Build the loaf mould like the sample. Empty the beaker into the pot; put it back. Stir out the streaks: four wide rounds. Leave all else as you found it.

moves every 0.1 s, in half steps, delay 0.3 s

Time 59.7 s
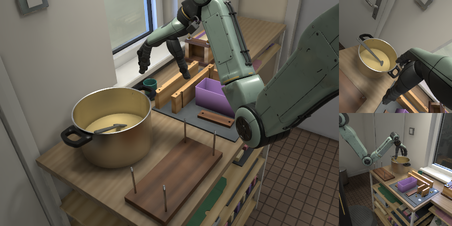C537 R490613454500600500406500535115t519487648i527625649m505626650r484626645e546612389

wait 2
Ri501500500m501500500r500488501
Ri502500500m502500500r500451492
Ri503500500m502500500r502430465
Rm502500500r503439437
Rr504470444
hold
Rr500500491
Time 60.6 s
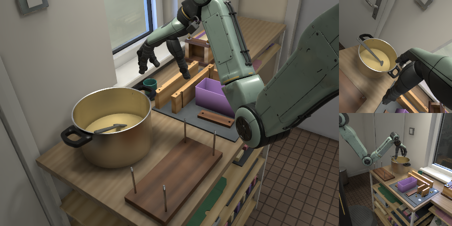C537 R490613454500600500406500535115t519487648i529625649m507626650r483578637e546612389

Ri500499500r500500497
R501504508t500504501i500494501m500496500
R504508520500502500500t500507501i500491501m500493500
R506518542500506500500t500510501i500489500m500490500
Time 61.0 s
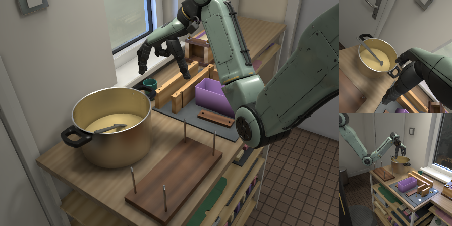C537 R490613454500600500406500535115t519487647i530625649m508626650r487548581e546612389

R508530568500508500500t500510500i500489500m500489500
R512538585500510500500t500510500i500489500m500489500
R516544595500510500500t500511500i500490500m500489500
R516544599502512500500t500511500i500489500m500489500
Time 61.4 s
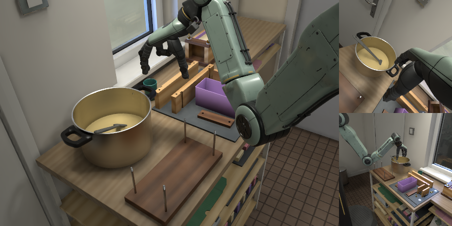C537 R491615459500600500407500537104t520494649i530615650m508619650r487548580e547611391

R516544599502512500500t500512500i501489500m500489500
R514544599502512502500t500511500i501489500m500489500
R514544599504512501500t500510500i500489500m500489500
R514544595504512499500t500510500i500489500m500489500
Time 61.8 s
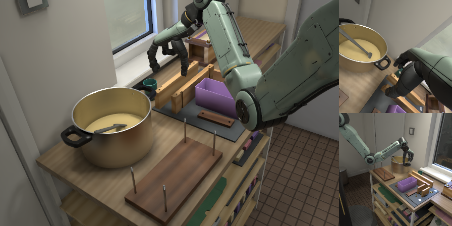C537 R494624479500600499410501544077t520507649i530602650m508605650r487548580e547607399

R515540591504510499500t500509500i500489500m500489500
R513538583504510501500t500509500i500494500m500489500
R510534575502510502500t500510500i500495500m500495500
R510530565502508500500t500503500m500495500
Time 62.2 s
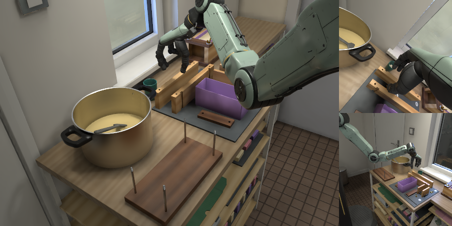C537 R497634501500600499414501551051t520520649i531588650m508591650r487548580e548599410

R506528546504506499500t500504500
R503528526i500498500
R500524512t500507499i499497499m500497499r500501498
R501518504t500502500i500501500m501500500r500501500
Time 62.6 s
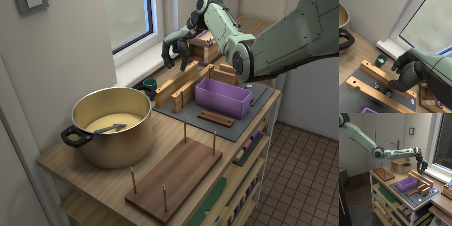C537 R500642517500600498418501557032t520530649i531580650m508582650r487548580e547587422

R500512500i500501500r500500501
Rm500501500
hold
hold
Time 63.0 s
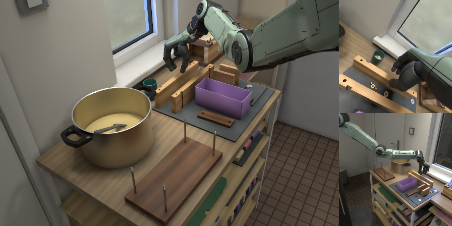C537 R500647521500600500419500558025t520534648i530578650m508578649r487549578e547584424

hold
R498510500
R498522500
R498532500
R500534498
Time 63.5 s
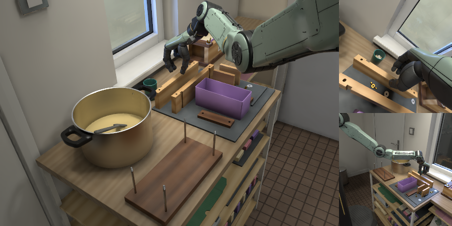C537 R500648521500600500419500558027t520533649i531579650m508579650r487548580e547585424

R500528498
R500518500
R500508500
hold
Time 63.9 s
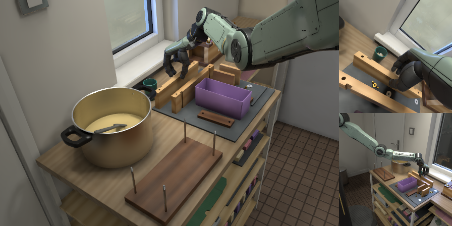C537 R500654521500600500419500558027t520533649i531579650m508579650r487548580e547583425

hold
Rt500502500i500498500m500499500
Rt500506500i500495500m500496500
Ri500495500
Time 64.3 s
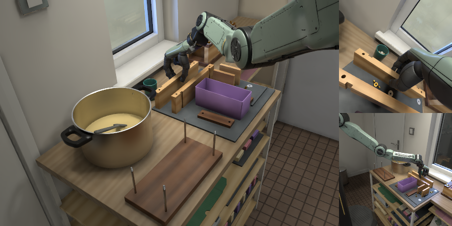C537 R500657521500600500419500558027t520533649i531579650m508579650r487548580e547583425

Rt500505500i500495500m500496500
Rt500499500i500495500m500496500
Ri500499500m500496501
Rt500503499i500498499m501500500
R500500500t501515496i499495498m500497498r500500498
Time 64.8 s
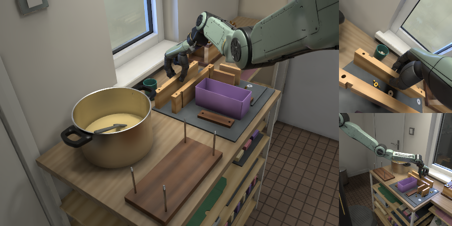C537 R500657521500600500419500558018t520538649i531575650m508576650r487548580e547583425

Rt502526492i498490497m499493496r500500496
Rt503531489i498486495m499488494
Rt503528489i498485495r500500496
Rt503528489m499487494r500500497
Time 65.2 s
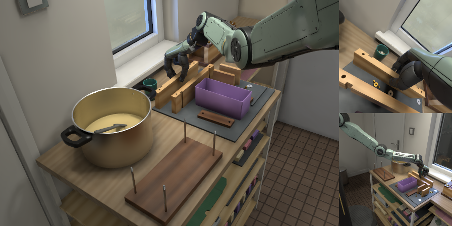C537 R500657521500600500419500558017t520538649i531573650m509574650r487548580e547583425

Rr500500497
Rr500500497
hold
Rr500501497
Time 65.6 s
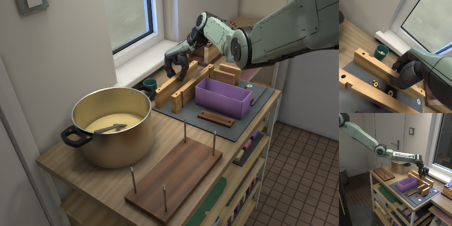C537 R500657521500600500419500558014t520541648i531573650m508574649r487548575e547583425

R500498500
Ri497484494r500501497
R500496500
R500486500t504527489r500501498
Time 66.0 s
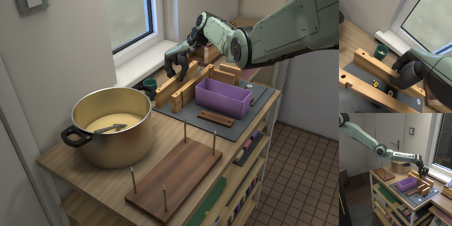C537 R500657521500600500419500558014t519541648i531573650m508574649r487549571e547583425

R500470500
R501442496r499502499
R502418491
R504402491
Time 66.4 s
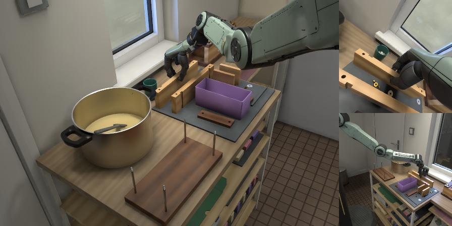C537 R500656521500600500419500558014t519540648i531573650m507574649r487550569e547583425

R504394491
R504394491
R506398489
R510418480
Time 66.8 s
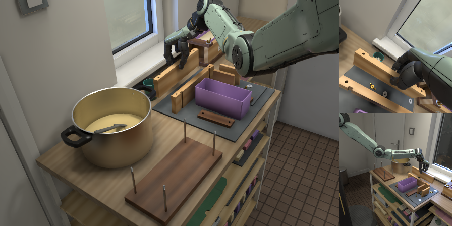C537 R501640520500600501419500558014t519540648i531573650m507574649r486552567e548587422

R516440465
R526468442
R537488424
R541508415
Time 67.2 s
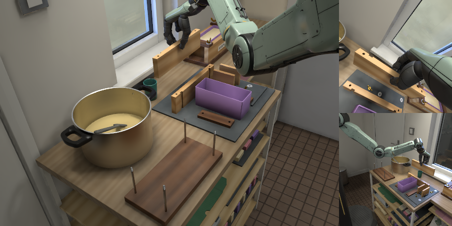C537 R502619517500600501419500558014t519540648i531573650m507574649r486552567e548586423

R539522413
R535542424
R528556440
R519548460
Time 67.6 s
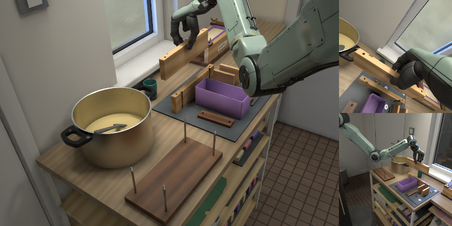C537 R509616502500600501419499558014t519540648i531573650m507574649r486552567e552597413

R512530475
R506512487
R501502496
hold
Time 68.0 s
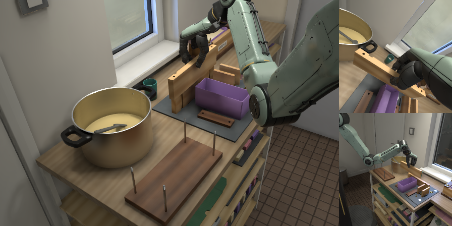C537 R515626489500600501419500558014t519540648i531573650m507574649r486552567e556608399

hold
hold
R500492498e500492500
R500478498e500480500
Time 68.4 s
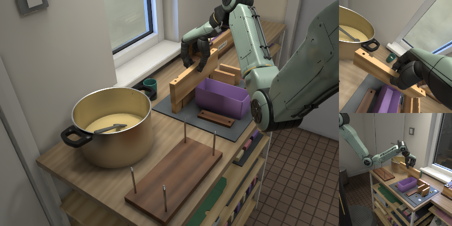C537 R516627487500600500419500558014t519540648i531573650m507574649r486552567e556609398

R500464500e500466502
R500454500e501458504
R500444500e499454506
R500450498e501456504
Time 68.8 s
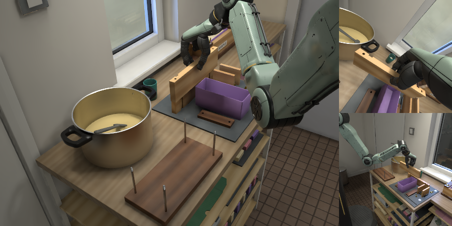C537 R516624487500600500419500558014t519540648i531573650m507574649r486552567e556607398

R500454498e500458502
R500458500e500460502
R500458500e500460502
R502460500e500460500
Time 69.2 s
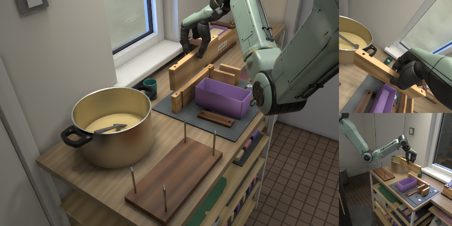C537 R516614487500600500419500558014t519540648i531573650m507574649r486552567e556597398

R502460500e500460500
R500460500e500460500
R500458498e500460500
R500462498e500460500
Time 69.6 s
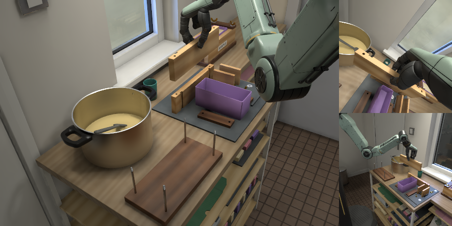C537 R516605487500600500419500558014t519540648i531573650m507574649r486552567e556588399

R500472500e501464496
R500486500e501480496
hold
Rt504527490m500486493
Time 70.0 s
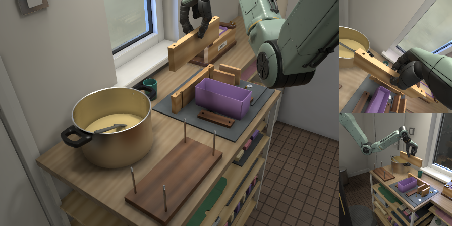C537 R516597487500600500419500558014t519540648i531573650m507574649r486552567e556580398

hold
hold
hold
B500500503
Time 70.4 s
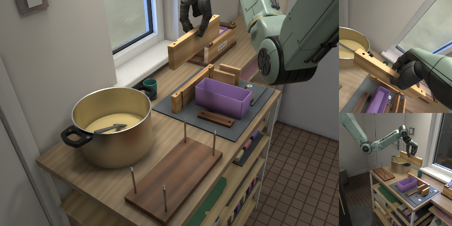C537 R516596487500600500419500558014t520540648i531573650m508574649r486552567e556577398

B500500508
B500500514
B500500520
R498498498 B500500526
B500500532
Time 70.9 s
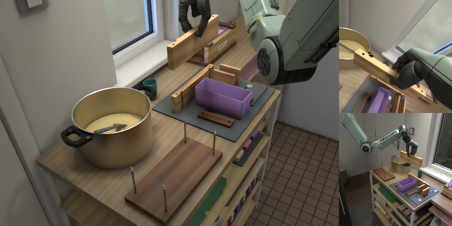C537 R514596486500600500418500557014t520540648i531573650m509573649r486552567e556577398

B500500537
R500496498 B500500541
B500500546
R500498498 B500500551
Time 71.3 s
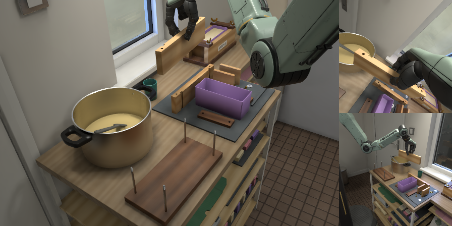C537 R503596481500600500414500551014t520540648i531573650m509573649r486552567e551577395

B500500555
B500500558
R500496498 B500500561
B500500563
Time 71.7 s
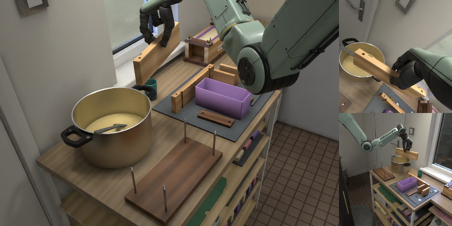C537 R484596468500600500408500538014t520540648i531573650m509573649r486552567e544577390

B500500565
B500500567
R500498498 B500500569
B500500569
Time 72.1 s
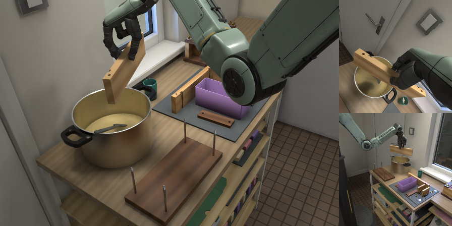C537 R462596447500600500402500521014t520540648i531573650m509573649r486552567e535577382

B500500569
B500500568
B500500567
B500500565
